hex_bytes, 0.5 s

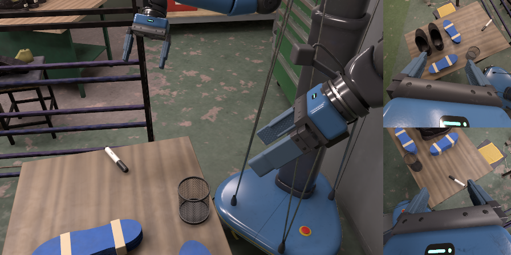R -138 428 845, -21 73 -65, -98 -13 18, 94. L 110 345 380, -70 71 3, 29 24 93, 94. Camera 728, 0 62 78, 100 1 0

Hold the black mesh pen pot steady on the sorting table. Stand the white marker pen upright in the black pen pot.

83881887981774773F6CF80488186B7CA8557DA000
